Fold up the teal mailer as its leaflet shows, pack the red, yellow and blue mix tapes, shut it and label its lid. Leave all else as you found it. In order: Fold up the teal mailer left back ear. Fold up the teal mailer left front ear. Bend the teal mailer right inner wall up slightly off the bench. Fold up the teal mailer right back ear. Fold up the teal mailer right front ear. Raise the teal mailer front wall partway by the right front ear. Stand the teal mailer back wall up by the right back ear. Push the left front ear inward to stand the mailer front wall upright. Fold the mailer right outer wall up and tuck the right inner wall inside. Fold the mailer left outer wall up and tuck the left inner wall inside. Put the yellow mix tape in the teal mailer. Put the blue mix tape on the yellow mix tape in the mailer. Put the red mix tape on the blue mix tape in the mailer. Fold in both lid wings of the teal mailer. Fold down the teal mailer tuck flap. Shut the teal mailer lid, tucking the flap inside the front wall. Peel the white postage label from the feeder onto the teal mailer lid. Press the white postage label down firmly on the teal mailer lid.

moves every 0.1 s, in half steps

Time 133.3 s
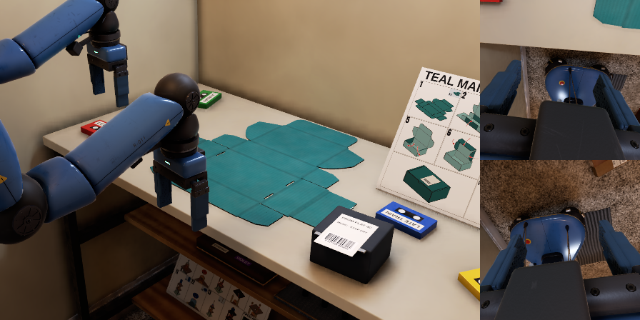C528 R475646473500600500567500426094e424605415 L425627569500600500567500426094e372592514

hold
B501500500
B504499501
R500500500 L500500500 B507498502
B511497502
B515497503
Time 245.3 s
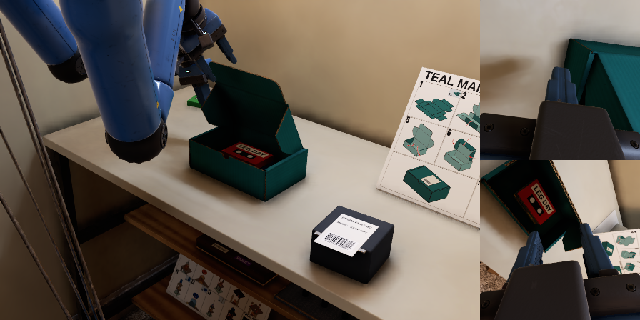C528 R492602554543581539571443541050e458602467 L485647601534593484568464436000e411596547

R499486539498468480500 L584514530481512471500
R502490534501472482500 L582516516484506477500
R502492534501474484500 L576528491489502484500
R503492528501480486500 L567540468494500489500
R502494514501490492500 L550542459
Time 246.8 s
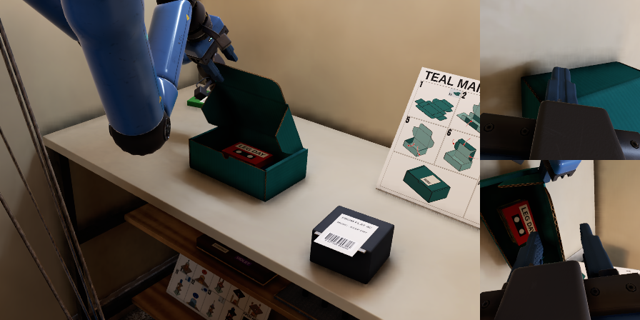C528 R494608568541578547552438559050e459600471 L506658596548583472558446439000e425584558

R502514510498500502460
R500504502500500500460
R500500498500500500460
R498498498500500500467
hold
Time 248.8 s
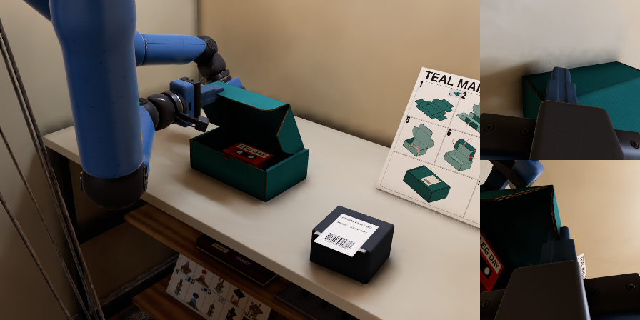C528 R490619564567497575498400498002e454608441 L506658596548583472558446439000e425584558

R503520504531500470500
R503516504526500475500
R503512504519500482528
R501506504510500490500
R500502502504502497500
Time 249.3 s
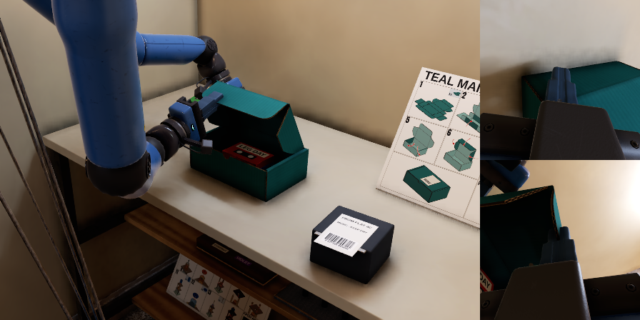C528 R490623565563471572481404478002e454607449 L506658596548583472558446439000e425584558

hold
hold
hold
hold
hold
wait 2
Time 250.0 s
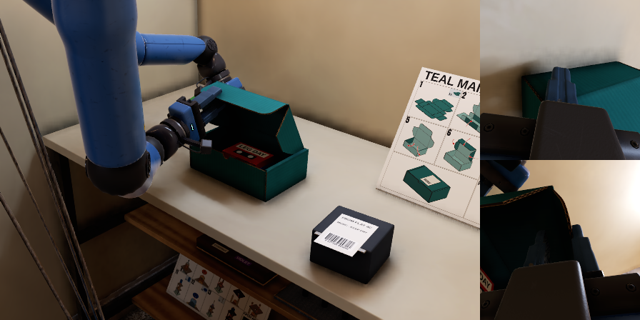C528 R490623565564471572481404479031e454607450 L506658595548583472558446439000e425584558

R489506486486500513500
R477510472472500525520
R474502470467500530500
R479490475467500530500
R485476482467500530500
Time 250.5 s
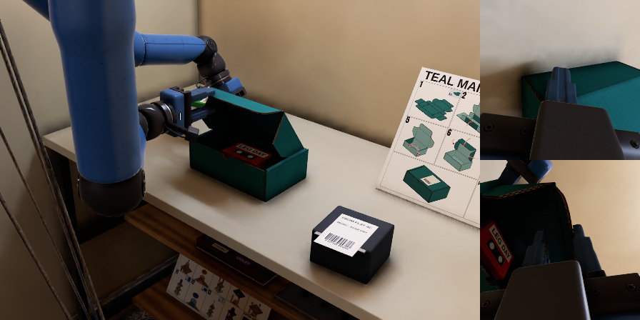C528 R485622558567507574505400505041e454609437 L506658595548583472558446439000e425584558

R493462493467500530500
R498452500465500531500
R498450500465500531500
R500450502465498531500
R506452509467498530500
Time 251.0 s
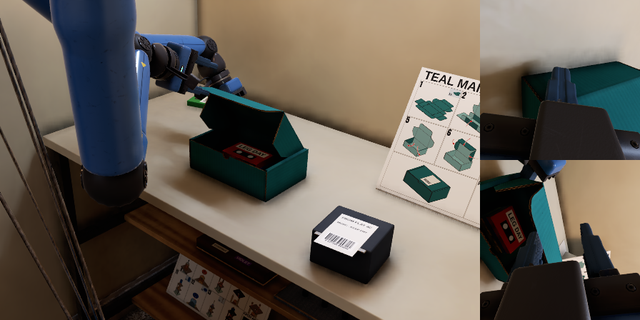C528 R485608558558549566532413536051e453608443 L506658595548583472558446439000e425584558

R511456516468500526500
R518462521474500523500
R533486537482500515500
R551520556491500508496
R538534542
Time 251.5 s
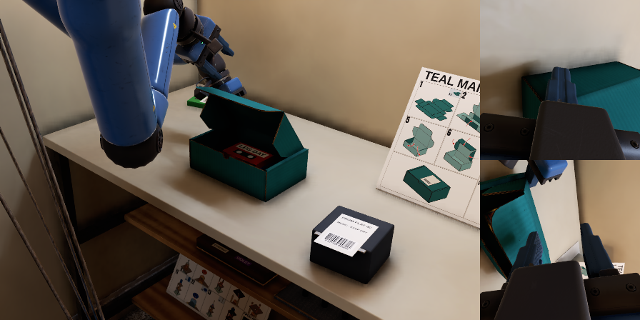C528 R493606569549567555545426551051e457603465 L506658596548583472558446439000e425584558

R507530507498500502490
R482532481495500505500
R472538470491500508500
R472548468486500513506
R474560470481500518518
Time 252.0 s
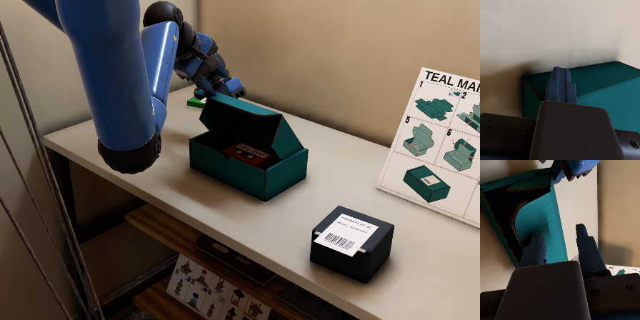C528 R488617563543576549550435557040e456604462 L506658595548583472558446439000e425584558

R482568477477500520500
R490570488477500520524
R500564498482500515500
R507554507490500510488
R510542508498500500500
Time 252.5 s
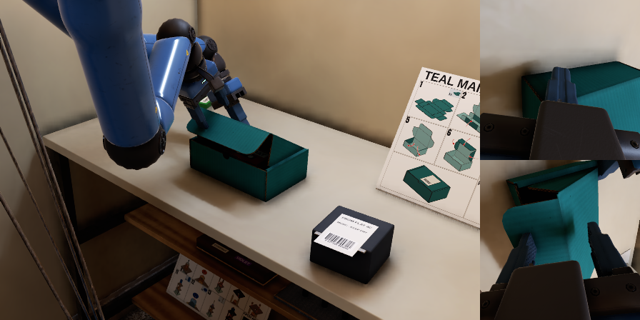C528 R487634562531588536558452566068e458603464 L506658596549583473558446439000e425584558

R508534509507500493484
R508526509512500488500
R510516512516500487497
R511512514516500487500
R511508514516500487500
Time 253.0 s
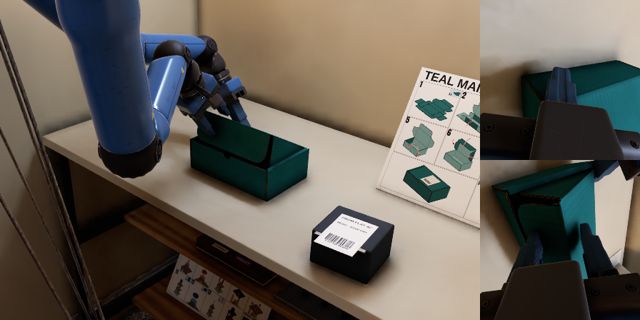C528 R489639564540580545553440560050e457605459 L506658596549583473558446439000e425584558

R506514509516500485500
R500522502518500485500
R497528496518500485500
R497530494518500485505
R495522493502500500504
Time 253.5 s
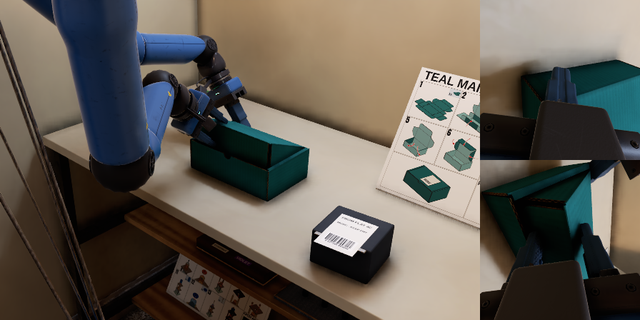C528 R489646563549567555545426551051e455607451 L506658596549583472558446439000e425584558

R494508491474500523511
R492498491458500538500
R488498490453500543514
R488498488454500541500
R488500488462500535500
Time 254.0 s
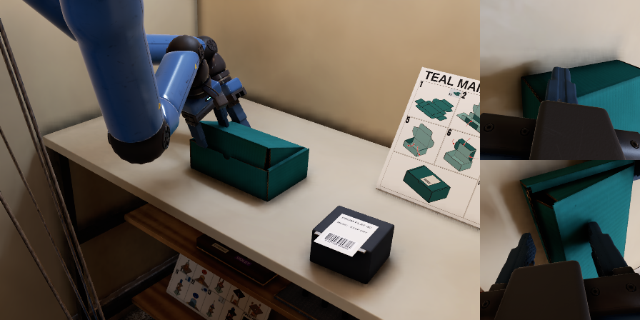C528 R486646561521595524563468571069e459602467 L506658596548583472558446439000e425584557

R490508488470500528500
R492516491479500518500
R495522493488500510500
R495526495
R497524496
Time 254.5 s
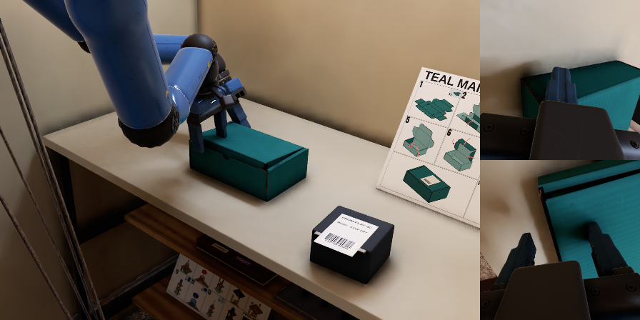C528 R485651559509599511566485574069e463598475 L506658595548583472558446439000e425584558

R498520498
R498518498
R498516498
R500510500
hold
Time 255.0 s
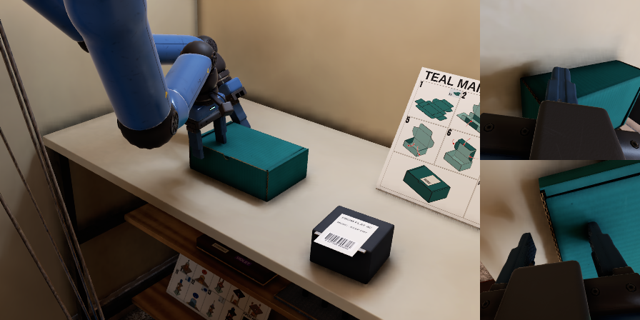C528 R485654559510599511566485574069e462599474 L506658595548583472558446439000e425584558

hold
hold
R504478487499506504500 L494484521500500500540
R509452470499514508500 L485466541500500500540
R516456444502528514500 L472452548500500500540
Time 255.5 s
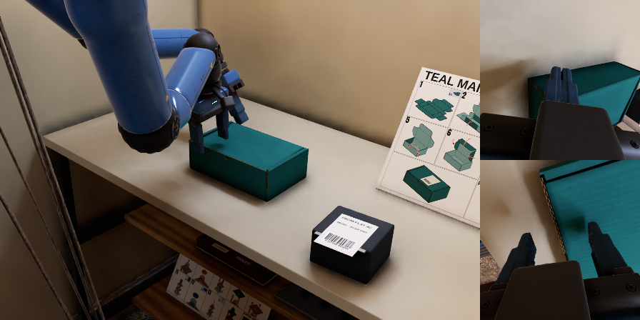C528 R486648554507599511572487568068e463600472 L504653601548583472558446439009e424583560

R519478415503538518500 L460448548500500500540
R519494401504544522500 L457450544500500500534
R518502397504548522500 L460454540
R521506399504550520500 L466462535
R524504406504550520500 L473470529
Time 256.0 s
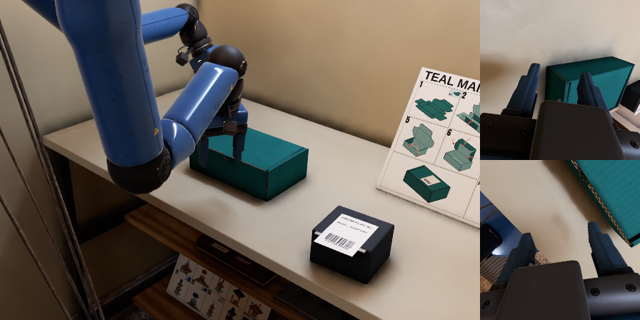C528 R492647527493599516595502530068e462607450 L493641613549583473558446439050e419583564

R531504413505550517500 L485484517
R538506416507550515462
R540506418507548517500
R539504422507548517500
R535504425507548517500
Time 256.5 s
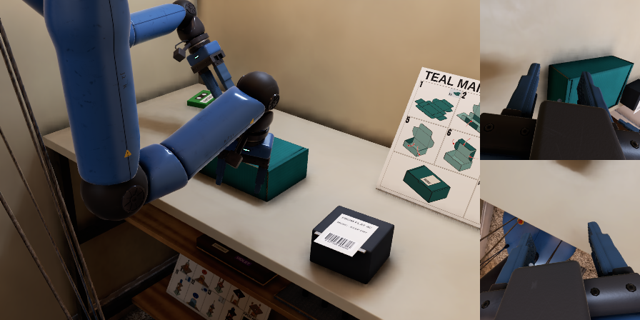C528 R502648504486595528597519484064e455609434 L492639614549583472558446439050e418583565

R534504427509548519500
R532504429510548521500
R530504430510546521500
R530502430512546520500
R532500431512546522500
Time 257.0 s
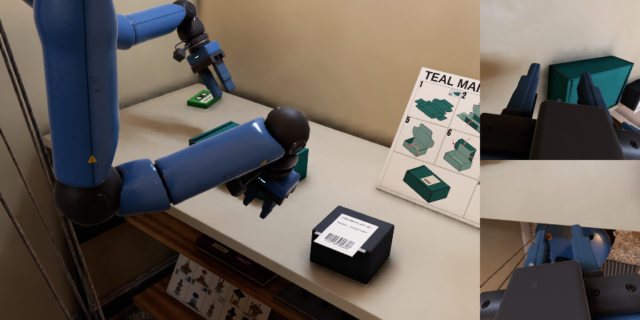C528 R511649484484588545574541447030e446608431 L492639614549583472558446439050e418583565

R534500431514544524500
R537500433516542523500
R538498438516542523500
R542498442519542525500
R547496443523540524500
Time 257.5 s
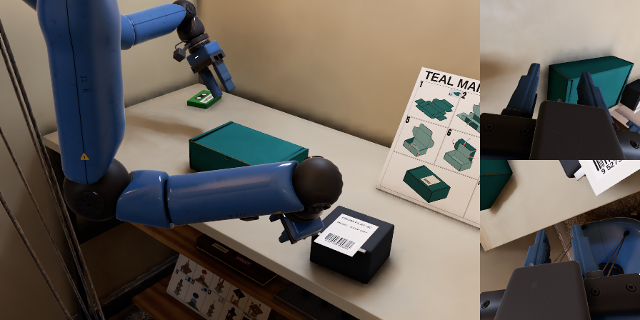C528 R522648467487574566536566433030e449608434 L492640614549583472558446439050e418583565

R551496444526540522500
R555494444528538519500 L500498500
R557492445528536519500
R554492450527534517500
R551492454527530515500
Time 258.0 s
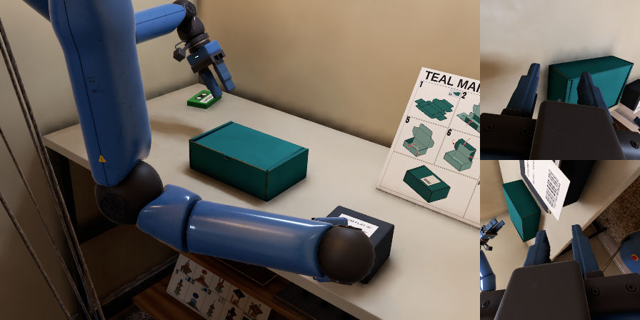C528 R537647452502552586500586448030e461608431 L492639614549583472558446439050e418583565

R542492462522524512500
R533494470518518509500
R517496483511510504500
R505498495
hold
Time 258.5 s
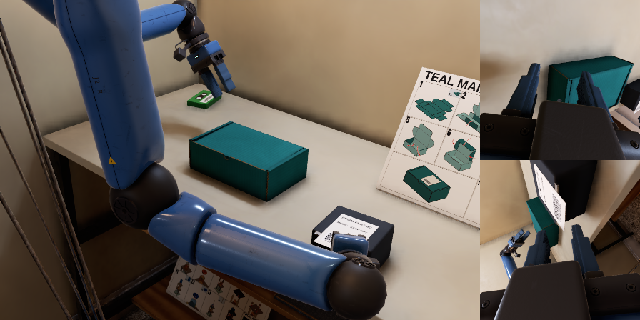C528 R543645446509542590489591459030e467607427 L492639614549583473558446439050e418583565

hold
hold
hold
R501508508509500496500
R501518516521500494500
R502522522527498493500
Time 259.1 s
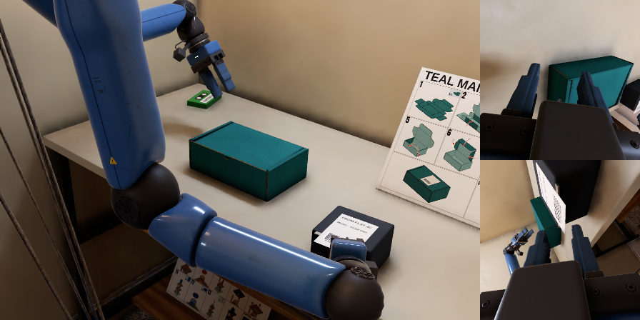C528 R543647448510534593492594466030e468607427 L492639614549583472558446439050e418583565

R503522526529498493500
R504520532525498492500
R503518540519500493500
R503512542513500496500
R502508534506500497500
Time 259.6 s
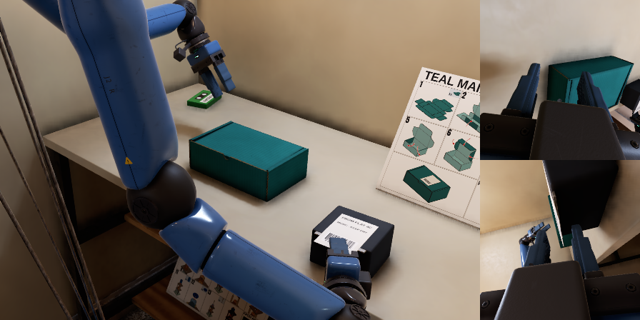C528 R544653458510513599498599487030e473606426 L492639614549583473558446439050e418583565

R501502518
R501500506
hold
R500500498500500500470
hold
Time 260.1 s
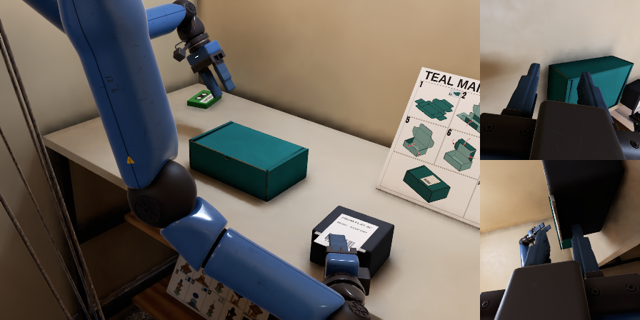C528 R544653460510512599499599488030e473606426 L492639614549583472558446439050e418583565

R500498500
hold
hold
hold
hold
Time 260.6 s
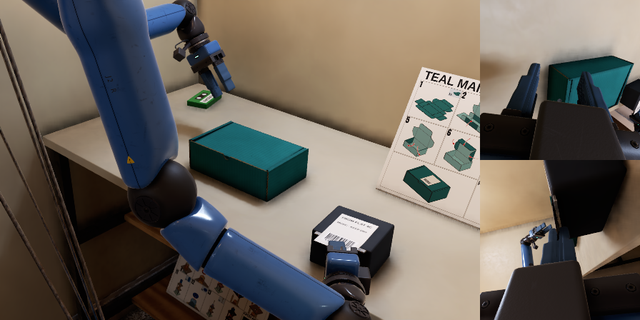C528 R545653460510512599498599489001e474606426 L492639614549583473558446439050e418583565

hold
R498470498
R496438499
R486428515
R476434539498502500500
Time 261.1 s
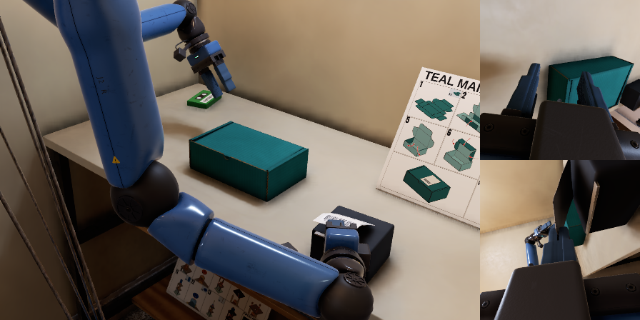C528 R543640463510513599498599487000e467608429 L492639614549583472558446439050e418583565

R464454571
R458478595498502502500
R456492605496502503500
R454496608496504503500
R454496606498504502500
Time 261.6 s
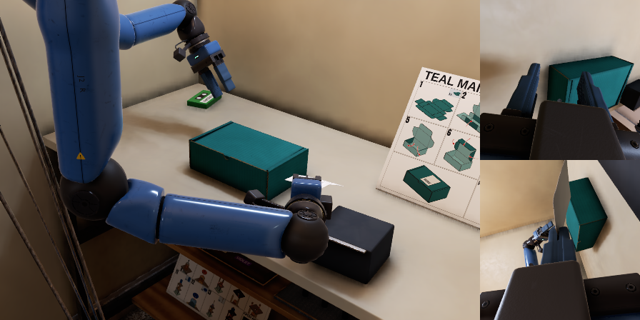C528 R531636490513517598496599484000e447608434 L492639614549583472558446439050e418583565

R454496606498502502500
R454496606496502503500
R454498606497504505500
R454498606
R454498606496502503500
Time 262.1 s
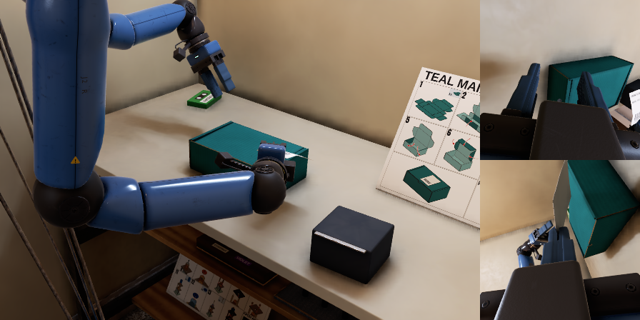C528 R518635519514520597492598481000e440607427 L492639614549583473558446439050e418583565

R456498605496504503500
R456496605496504503500
R457496599496502503500
R461496588498502502500
R468498573498502502500
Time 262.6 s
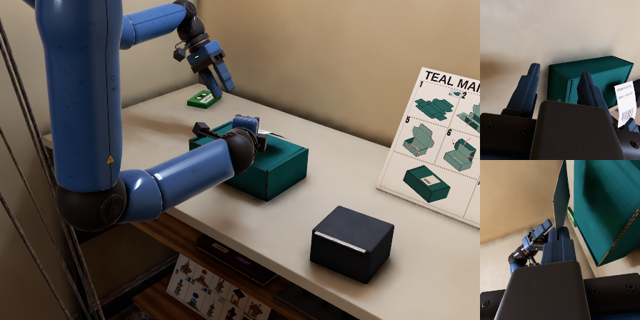C528 R507634546517523596490597478000e448608427 L492639614549583473558446439050e418583565

R476498557
R485498531
R495498509
hold
hold
